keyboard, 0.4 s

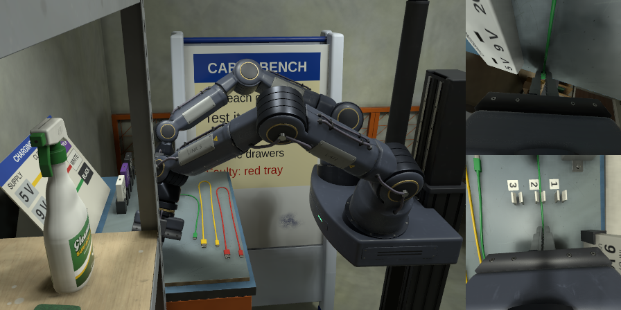R -219 601 1042, -10 90 -42, -98 -16 -10, 3. L -189 594 762, -19 85 -50, 96 28 10, 9. Base. Camera 630, 0 38 92, 100 0 0

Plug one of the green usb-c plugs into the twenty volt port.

R> a5 s6 x3 L> a9 r14 w3 i5 q4 j5 x9
